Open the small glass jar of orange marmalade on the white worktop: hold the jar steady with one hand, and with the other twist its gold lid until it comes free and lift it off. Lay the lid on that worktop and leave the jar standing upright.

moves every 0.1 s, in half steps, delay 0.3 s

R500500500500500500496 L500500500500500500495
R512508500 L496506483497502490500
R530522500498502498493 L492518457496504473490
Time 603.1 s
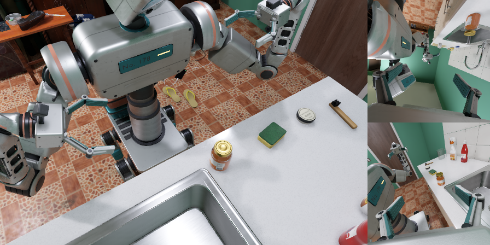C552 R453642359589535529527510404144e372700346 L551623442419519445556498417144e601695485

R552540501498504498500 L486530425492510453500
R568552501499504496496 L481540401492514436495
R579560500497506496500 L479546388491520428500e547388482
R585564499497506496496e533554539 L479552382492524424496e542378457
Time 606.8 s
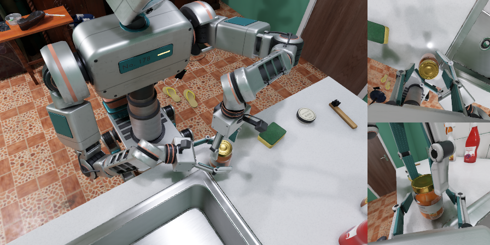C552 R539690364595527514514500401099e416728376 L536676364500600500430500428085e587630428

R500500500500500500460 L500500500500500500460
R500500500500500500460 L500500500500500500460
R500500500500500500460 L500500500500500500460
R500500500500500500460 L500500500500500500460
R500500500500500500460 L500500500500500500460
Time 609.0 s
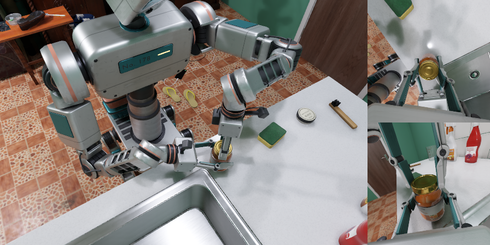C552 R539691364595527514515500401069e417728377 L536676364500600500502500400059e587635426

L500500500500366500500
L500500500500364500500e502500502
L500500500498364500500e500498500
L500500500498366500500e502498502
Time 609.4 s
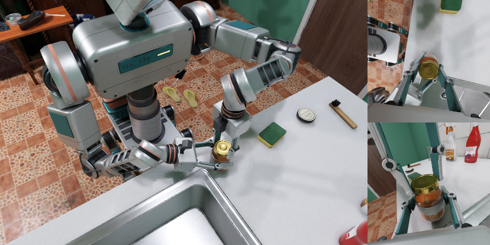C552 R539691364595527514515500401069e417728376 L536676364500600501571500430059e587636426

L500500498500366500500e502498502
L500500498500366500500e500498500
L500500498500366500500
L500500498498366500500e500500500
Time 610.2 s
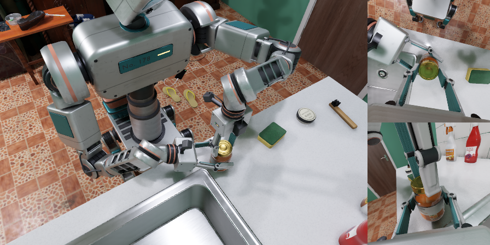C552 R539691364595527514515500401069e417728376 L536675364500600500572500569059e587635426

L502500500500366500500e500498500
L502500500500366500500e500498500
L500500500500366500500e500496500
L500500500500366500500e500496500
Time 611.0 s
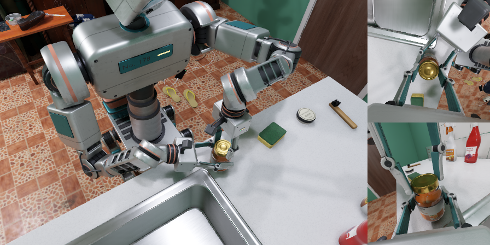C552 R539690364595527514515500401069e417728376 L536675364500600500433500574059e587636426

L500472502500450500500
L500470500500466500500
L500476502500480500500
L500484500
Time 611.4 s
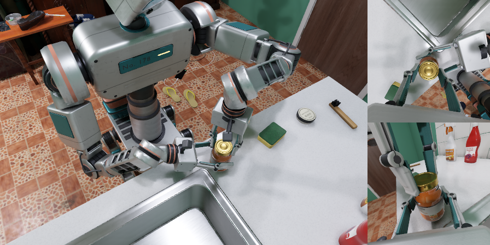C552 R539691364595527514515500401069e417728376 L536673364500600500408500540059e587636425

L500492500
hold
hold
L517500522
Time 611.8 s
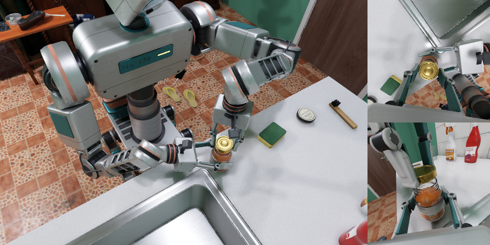C552 R539691364595527514515500401069e417728376 L536670364500600500405500532059e586634425

L536498547
L558498576
L570500592
L574520597
L569546590
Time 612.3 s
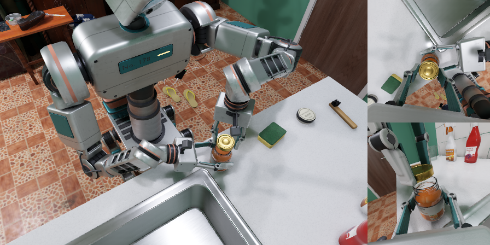C552 R539691364595527514515500401069e417728376 L540669368500600499405500532059e591635431

L551582567
L531606542
L513618520
R500500500 L505612507
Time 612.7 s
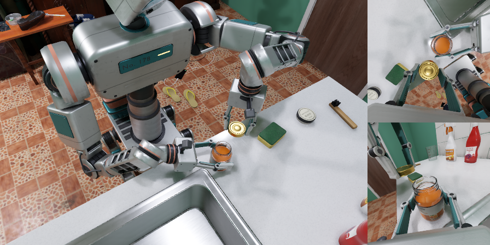C552 R539691364595527514515500401069e417728376 L552674383500600499405500532059e603641446

L502592502
L500570500
L500542500
hold
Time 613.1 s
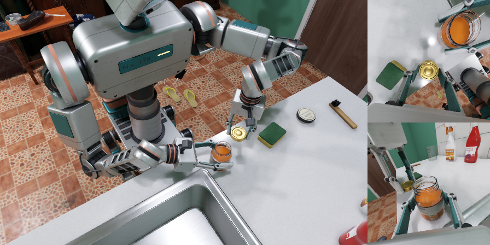C552 R539691364595527514515500401069e417728376 L554692387500600500405500532059e605653450

hold
hold
R500500500500500500533 L500502500500500500528
hold
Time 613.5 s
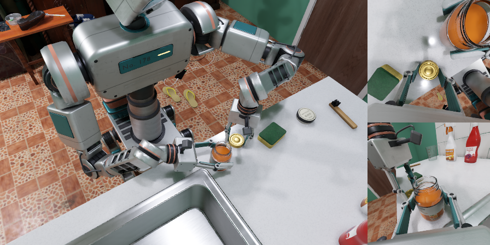C552 R539691364595527514515500401069e417728376 L554699387500600500405500532059e605657451

hold
hold
hold
hold
hold
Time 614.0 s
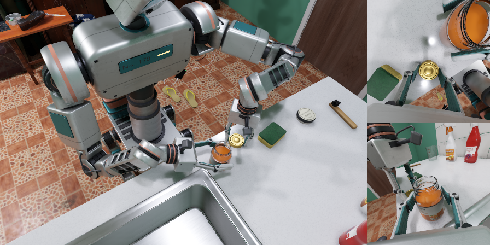C552 R539690364595527514515500401101e417728376 L554699387500600500405500532059e605657451

hold
R496500499 L500496500
R480496497 L500476500498500500500
R460490495 L500452500496500497500
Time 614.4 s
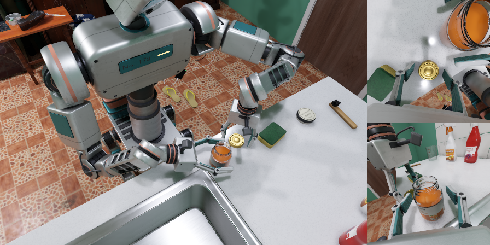C552 R539690364595527514515500401102e417728376 L554699387500600500405500532087e605657451

R439482490 L500430500485500494500
R427476488 L500418500475500493500e508470515
R419470489 L500412502467500490500e510472519
R417468489 L500408502463500489500
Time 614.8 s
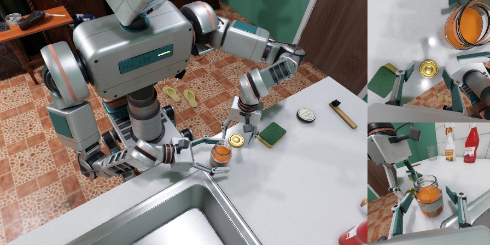C552 R534689363595527514514500401102e413729375 L555693387501600497405502532087e605653451

R417466487e448494481 L497408504463500489500
R423464488e454490480 L497410506463500489500
R433464489e462488479 L499418508467500490500
R444468493e468488480 L499432508473500490500
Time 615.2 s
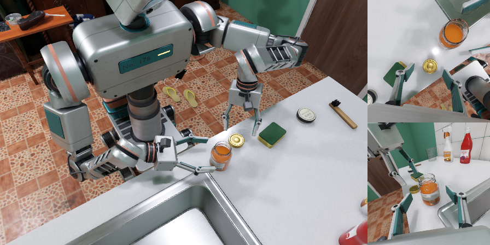C552 R520684362595527514514500401102e403728372 L554678387507597477406514530087e607649454

R464478495e480492485 L499456504483500494500
Re491496493 L500478502490500497500
R494496499 L500494500
hold
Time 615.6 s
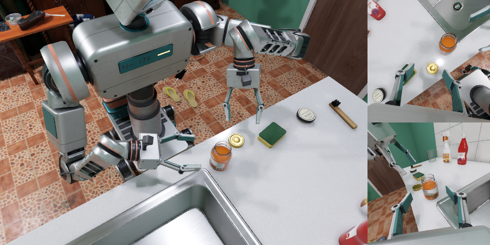C552 R510679360595527514514500401102e398726369 L554666388512591461407524527087e608644457

hold
hold
hold
hold
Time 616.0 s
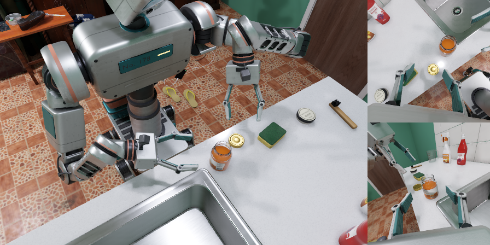C552 R509678360595527514515500401102e397726369 L554665388512590459407525526087e608644458

hold
hold
hold
hold
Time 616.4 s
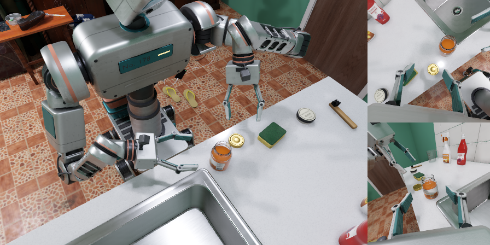C552 R509678360595527514515500401102e397726369 L554665388512591459407525526087e608644458

hold
hold
hold
hold
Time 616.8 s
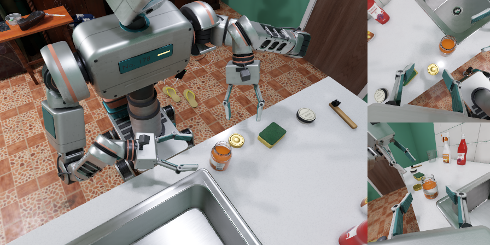C552 R509678360595527514515500401102e397726369 L554665388512591459407525526087e608644458

done
